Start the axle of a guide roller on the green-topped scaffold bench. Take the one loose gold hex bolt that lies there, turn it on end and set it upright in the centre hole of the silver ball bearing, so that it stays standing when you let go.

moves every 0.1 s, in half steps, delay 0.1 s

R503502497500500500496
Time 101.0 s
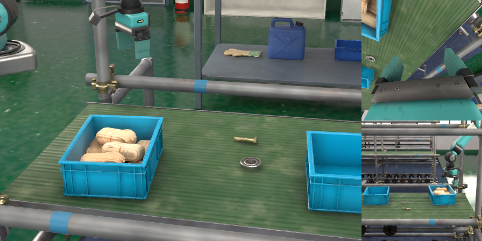C523 R468616643500600500446500584094e419508637

R508506496500496500500
R515510494497488500493
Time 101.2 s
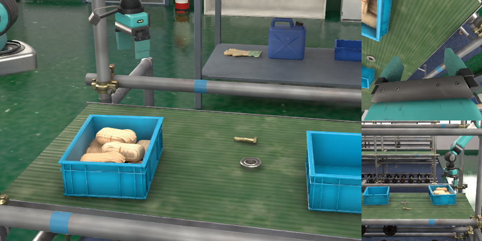C523 R468616643501600500445500584090e419508637

R533520488497476500500
R552528480494460501496
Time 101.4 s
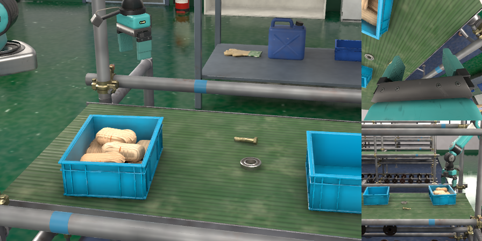C523 R471618642501600499439501579087e422510637

R572538471490446500500
R586546469488434498497
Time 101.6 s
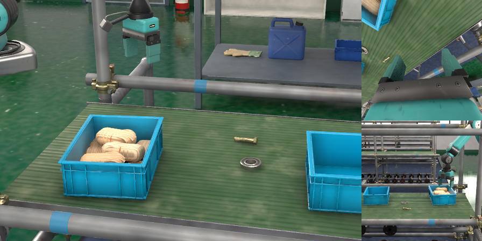C523 R477621639501600496425503566083e429514637

R597552465488428498500
R598552464487426497496
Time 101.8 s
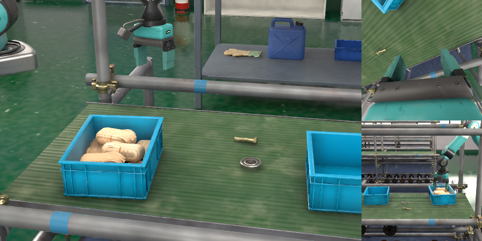C523 R487626635503600492411506544080e437520636

R603552462487424497500
R601552463487424497497
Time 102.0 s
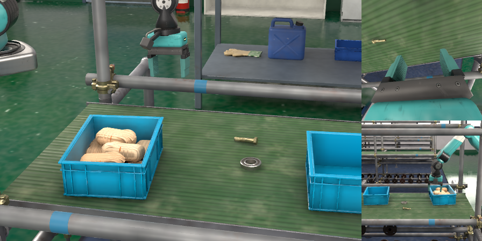C523 R497631631506599489402508518076e444526636

R604554463487424497500
R601552463485426496496
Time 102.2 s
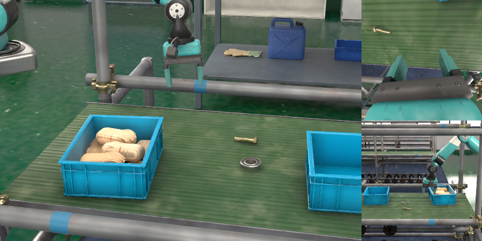C523 R507636628510599487401508491073e450534635

R603552465485424496500
R600552465485424496496
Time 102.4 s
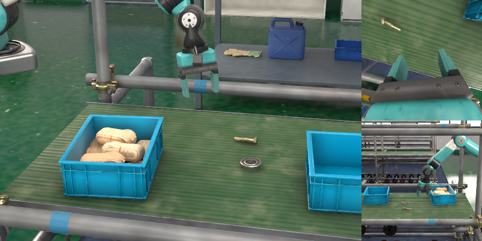C523 R518642624515598485407508463069e456542633

R600552465485424496500
R600552465484424495497
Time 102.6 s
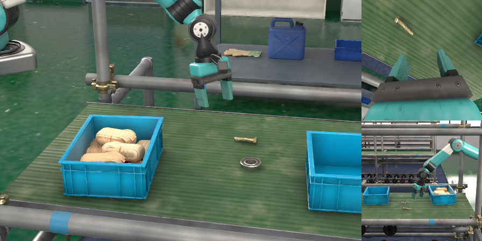C523 R528647620520597484421506439065e460551631

R592546469485432493500
R577542475487442494496
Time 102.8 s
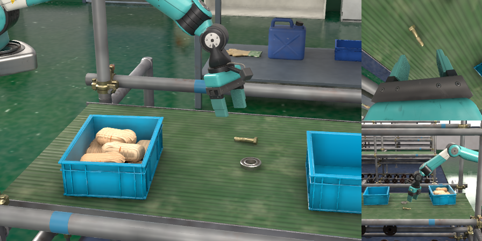C523 R537652616525596485439503421062e464561629

R559532481489454494500
R543522488494468495500
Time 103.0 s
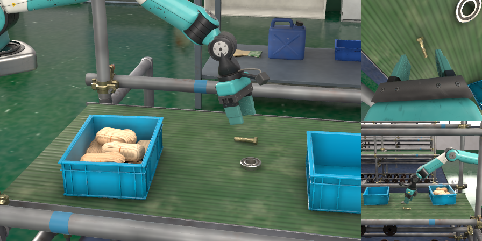C523 R543655614529595486454501411058e465568627

R524510496497484497500
R513508500
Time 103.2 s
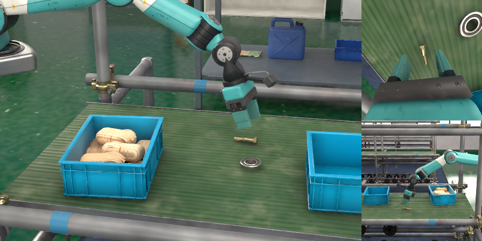C523 R545656613531594487460500408058e466570627

hold
hold
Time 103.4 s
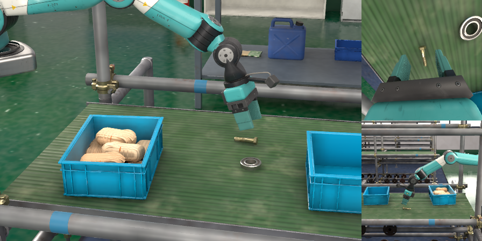C523 R545656612531594487461500408058e466570627

R504504508498500499497
R497510510
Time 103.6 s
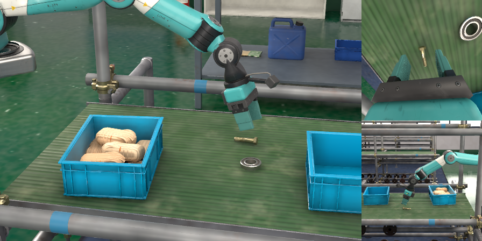C523 R545656612532594487461500408057e466570628

R490520512500500500495
R485536509500498500500
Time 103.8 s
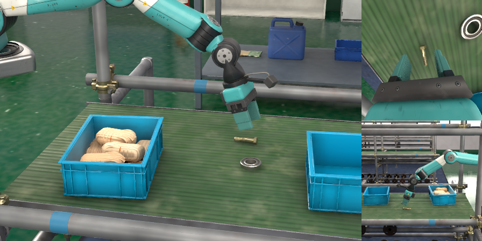C523 R544657614532594487461500408052e466569629

R483546505500498500496
R492548501
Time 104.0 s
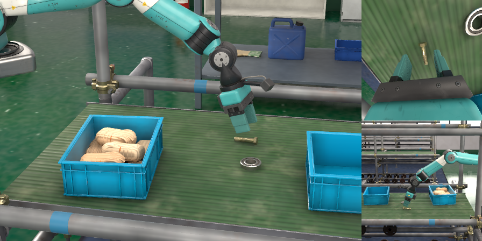C523 R542662615532594487462500408048e466570629

R503542497500500500497
R507532495
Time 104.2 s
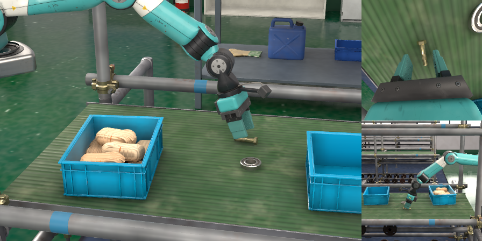C523 R542666615532594487462500408045e467573629

R508520496
R507512498
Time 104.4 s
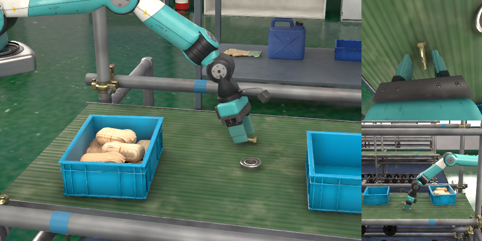C523 R542667615532594487462500408045e467575629

hold
hold
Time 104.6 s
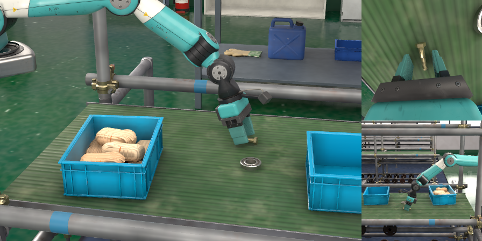C523 R542668615532594487462500408045e467575629

R504504501500500500460
R504504501499500502460
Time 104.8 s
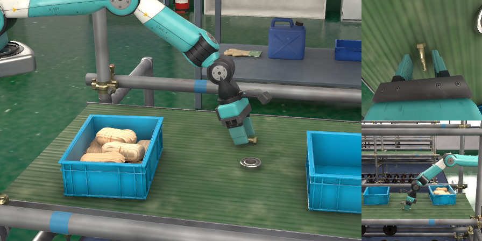C523 R542668614532594487462500408044e467575629

R504504501499500502460
R504506501500500500478
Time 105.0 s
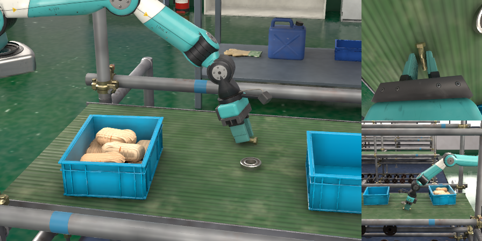C523 R542668614532594486462500408011e467575629

hold
hold
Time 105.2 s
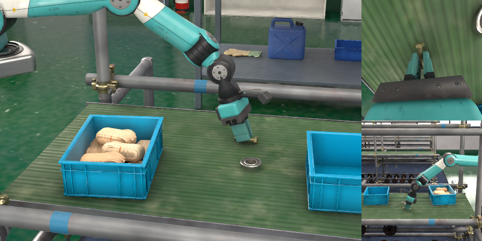C523 R542668614532594487462500408010e467575629

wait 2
R499498504
R491492508
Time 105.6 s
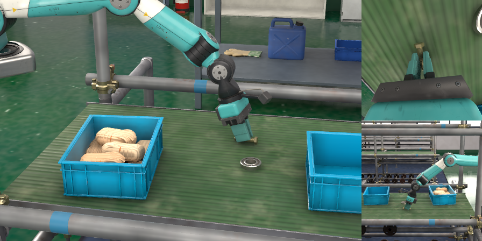C523 R542667615532594487462500408010e467574629

R476484517
R459484526
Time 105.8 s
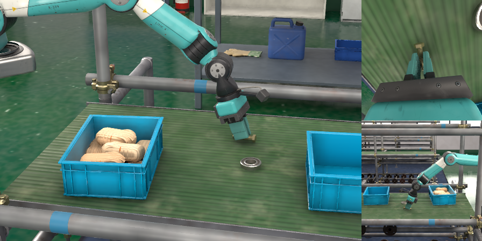C523 R539666616532594487462500408010e466570630

R442486538
R428494545
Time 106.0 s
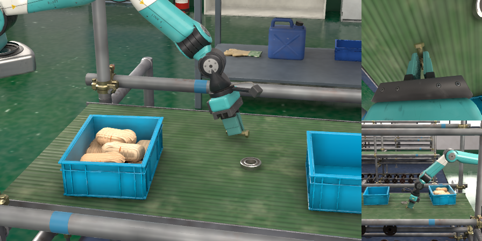C523 R533664620532594487462500408010e465563632

R419502550
R423510548
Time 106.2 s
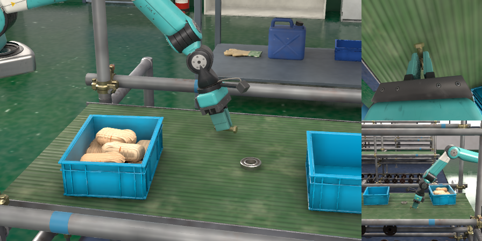C523 R525663625533594487462500408010e463557636

R432518543500498503500
R448524533
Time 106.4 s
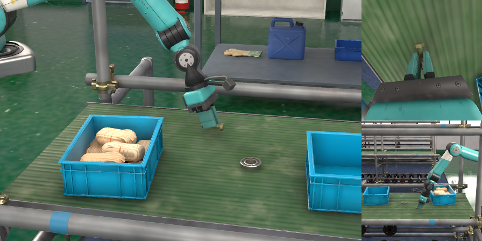C523 R517664630532594487462500407010e461554639

R467524519
R484520507
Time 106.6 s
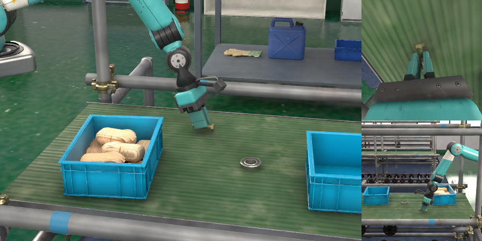C523 R513667633532594487463500407010e461553640

R496514499
hold
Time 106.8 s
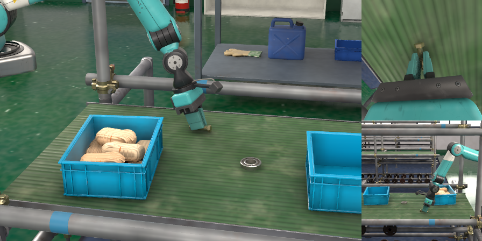C523 R512668634532594487463499407010e461554640

hold
R502508494500500500540
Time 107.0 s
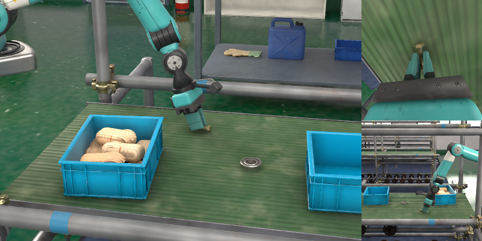C523 R512668634532594486463499407010e461554639

R502508494500502500540
R503506493502502501531
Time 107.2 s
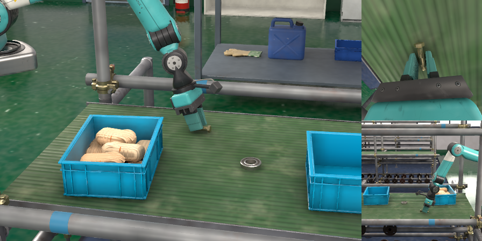C523 R511668633532594486462499407042e461554639

hold
hold
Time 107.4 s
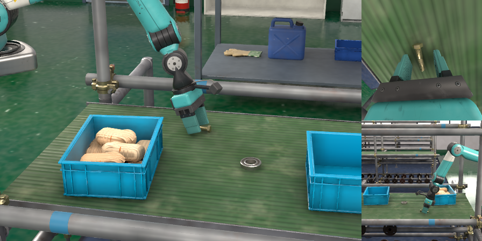C523 R512668633531594487462500408051e462554638

R506500499502500504500
R508494499504500508500
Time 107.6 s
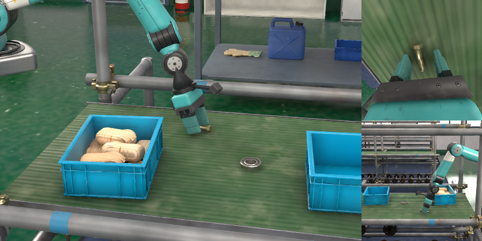C523 R512668633530594487462500408051e461554638

R514482498506500518500
R515474497510502526504
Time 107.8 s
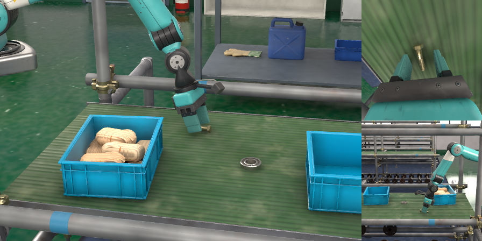C523 R513666633525596489462499408051e461553637

R519466495514502534500
R519464495517502542500
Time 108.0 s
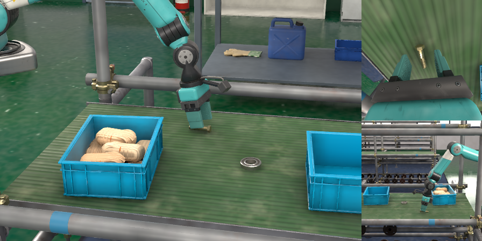C523 R514662633514599494461499408055e461553635

R519470495519502546500
R519482492521500545500
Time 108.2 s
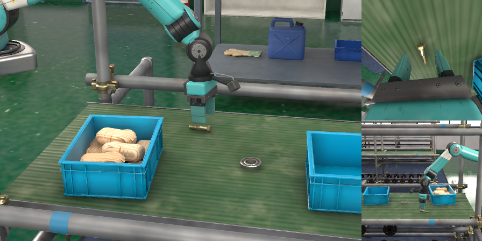C523 R516658632497600501461500408055e463557631

R516490493518498538500
R513496493513498531503
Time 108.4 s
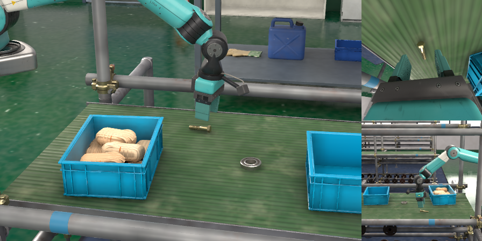C523 R517656632484598507461500408055e465564628

R509500495508498525500
R508502496505498517500
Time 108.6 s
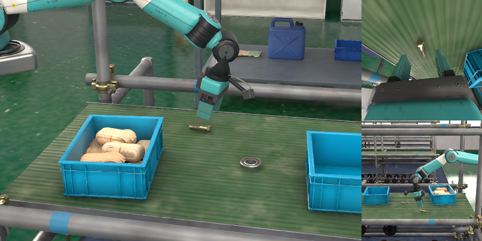C523 R518656631474596510462500407058e466570626

hold
hold
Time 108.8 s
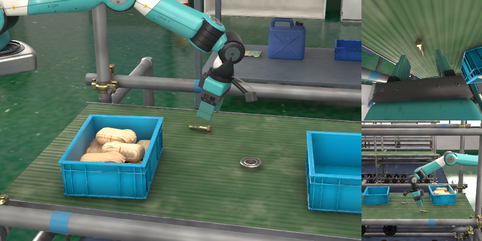C523 R518655630471595511462500407058e466573626

hold
hold
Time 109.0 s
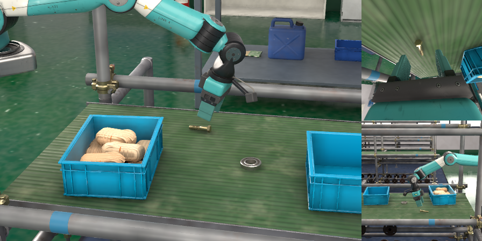C523 R518656630471595511462500407058e466573626

hold
hold
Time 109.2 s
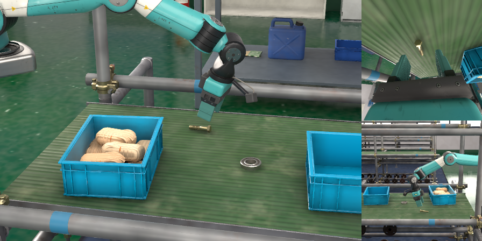C523 R518656630471595511462500407058e466573627

R504514511500500500497
R502526514500500500493
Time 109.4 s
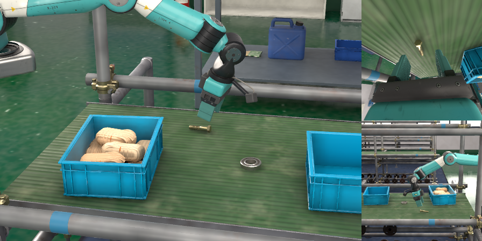C523 R518656630472595511462500407055e466573627

R498542512
R497550507500500500497
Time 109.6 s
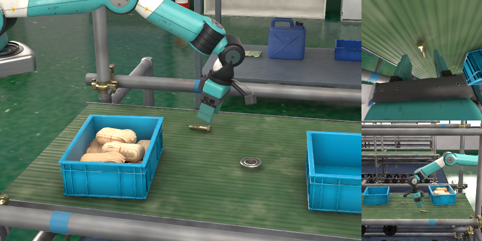C523 R517660632472595511462500407051e467574628

R498548506
R497540503500500500497
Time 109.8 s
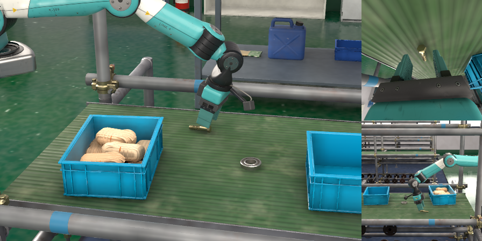C523 R516664633471595511463500407048e467577629

R503528500
R504520498
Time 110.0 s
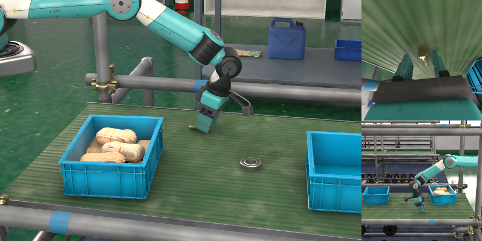C523 R516667633472595511463500407045e467579629

R504512498
hold
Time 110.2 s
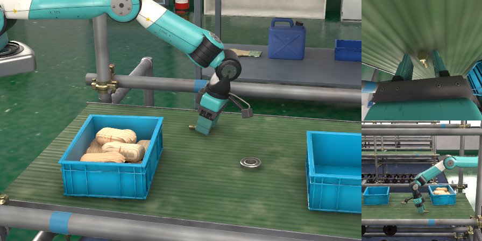C523 R516668633472595511463500407045e467579629

hold
R506506499500500500460
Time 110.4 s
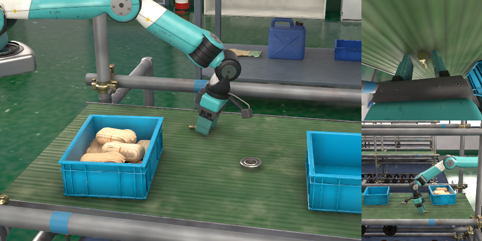C523 R516668633472595511462500407045e467579629

R506506499500500500460
R506504499502500501467
